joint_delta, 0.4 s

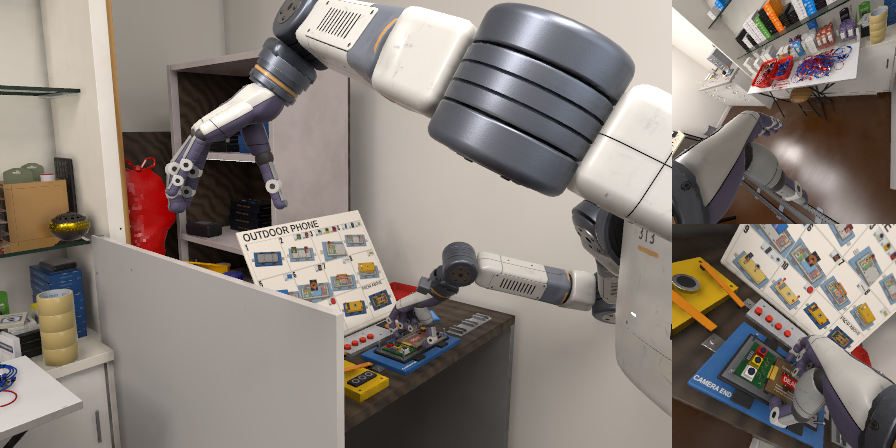R joints -39 40 43 124 31 -74 40, 321 -554 839, 0 -1 -100, 72 -69 1, 40, tips 15 10 115, 15 85 117, 6 44 74, -10 40 66, -21 39 60. L joints 116 -2 -85 60 -102 89 -118, 618 -93 1225, 0 0 -100, -100 0 0, 96, tips 15 12 123, 21 -106 124, 4 -106 125, -13 -107 122, -28 -104 102. Torso joints 674. Base. Camera 498 531 1311, -1 -98 -18, -100 1 -1

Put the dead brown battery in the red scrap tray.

R501499496498497501502496t500504494i500495493m500500500r500500500l500500500 L500499500498500500499500 B500500500
